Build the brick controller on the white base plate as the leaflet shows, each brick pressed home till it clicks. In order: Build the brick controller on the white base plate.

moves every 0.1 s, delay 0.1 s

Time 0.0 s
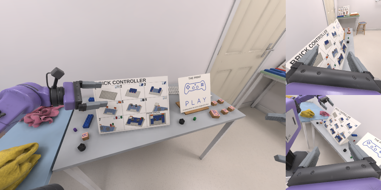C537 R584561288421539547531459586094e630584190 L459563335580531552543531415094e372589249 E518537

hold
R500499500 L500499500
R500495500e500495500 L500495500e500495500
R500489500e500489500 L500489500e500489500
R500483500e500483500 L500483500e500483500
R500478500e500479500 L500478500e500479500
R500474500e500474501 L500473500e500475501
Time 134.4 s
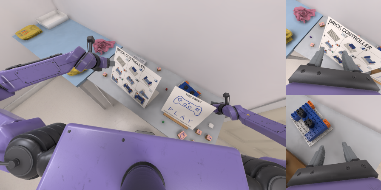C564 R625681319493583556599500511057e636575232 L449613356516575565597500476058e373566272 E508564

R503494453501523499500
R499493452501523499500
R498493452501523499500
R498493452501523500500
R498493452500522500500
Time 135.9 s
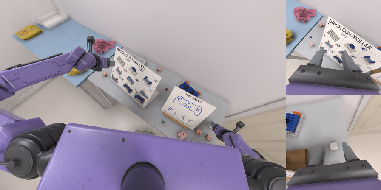C564 R625676279530582549586500449057e616583183 L449613356516575565597500476058e373566272 E508564

R503509506
R505516510500502500500
R506522513500502500500
R505525511e510517518
R503525508500501500500
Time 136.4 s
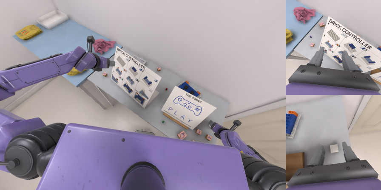C564 R627682282531582549585500447057e618587187 L449613356516575565597500476058e373566272 E508564

R502522504
R500517502
R500511500
hold
R500502500
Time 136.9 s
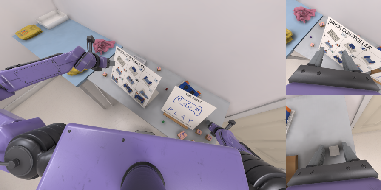C564 R628689284531582549584500446057e620592192 L449612356516575565597500476058e373566272 E508564

hold
R500500500
hold
hold
R500499500
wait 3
R501500500500501500460
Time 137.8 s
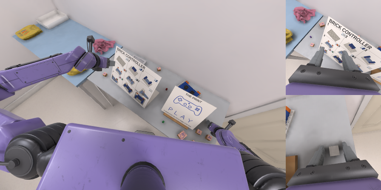C564 R628689284531582549584500446057e620592192 L449612356516575565597500476058e373566272 E508564

R501500499500501500460
R500500499500500500460
R500500500500500500490
R500497501500500500490
R501487502500499500490
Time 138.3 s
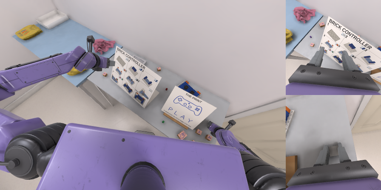C564 R628689284531582548584500446031e620592192 L449612356516575565597500476058e373566272 E508564

R501477505500496500500
R501471513500490500500
R501471522500484500500
R501474529500479500500
R502478532500477500500
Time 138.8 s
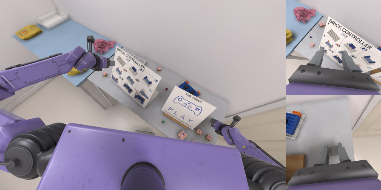C564 R628679289525582552590500457031e624585194 L449612357516574565597500476058e373566272 E508564

R502481532499476500500
R500482532499476500500
R497483535500476500500
R493485539500476501500
R486488546500477501500
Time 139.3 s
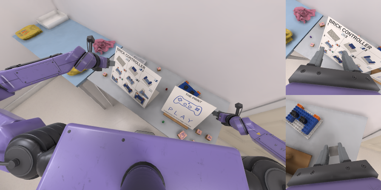C564 R628671303505582557600500492031e631574206 L449612356516574565597500476058e373566272 E508564

R479492553500477500500
R473496558501478500500
R470499560501479500500
R468500560501480500500
R467500560501480500500
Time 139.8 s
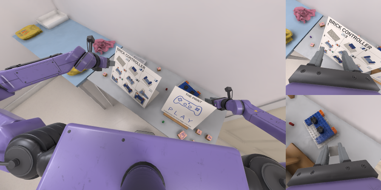C564 R617669327485582555597500525031e635575226 L449612356516575565597500476058e373566272 E508564

R467500560501479500500
R468500559500480500500
R469502557500480500500
R472505550501483500500
R480512536501488500500
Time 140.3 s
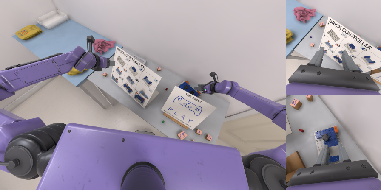C564 R603669352469582548585501553031e632580253 L449612356516575565597500476058e373566272 E508564

R489516521501493500500
hold
R500506501
R501501499
hold
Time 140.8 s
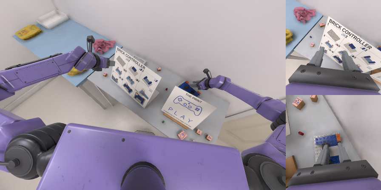C564 R599674360465581546579500561031e626585264 L449612356516575565597500476058e373566272 E508564

hold
R497500504
R494500509
R490501513
R488501516
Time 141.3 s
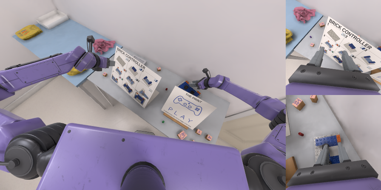C564 R597674362465581546579500561031e626585265 L449612356516575565597500476058e373566272 E508564

R487501517
R486502519500500499500
R487504517
R488508515
R492512510
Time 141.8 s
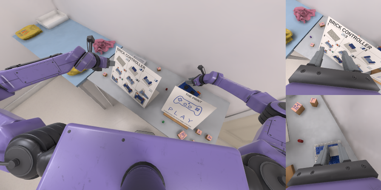C564 R592675369465582546579500561031e621587272 L449612356516575565597500476058e373566272 E508564

R496514505
R499514501
R500512500
R500510500
R501508500
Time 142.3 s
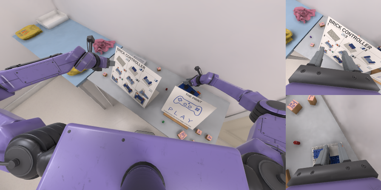C564 R590681371465582546579500561031e617591275 L449612356516575565597500476058e373566272 E508564

hold
hold
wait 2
R500504499
R500506499499499500500
R500508498
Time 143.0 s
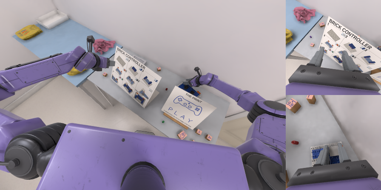C564 R590682371465582546579499561031e617592276 L449612356516574565597500476058e373566272 E508564

R500510498
R500512497
R500511497498500499500
hold
hold
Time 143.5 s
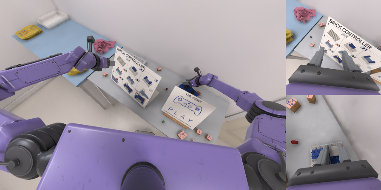C564 R591683372465582546579499561031e617593276 L450612357516574565597500476058e373566273 E508564

R500506498499500500500
R500501500
R500500500
hold
hold
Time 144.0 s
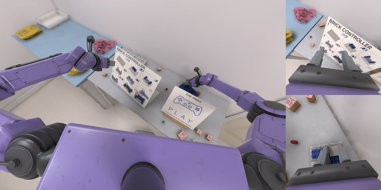C564 R590683371465582546579499561031e617593276 L449612356516575565597500476058e373566272 E508564

hold
R500500500500500501510
hold
hold
hold
R499494500
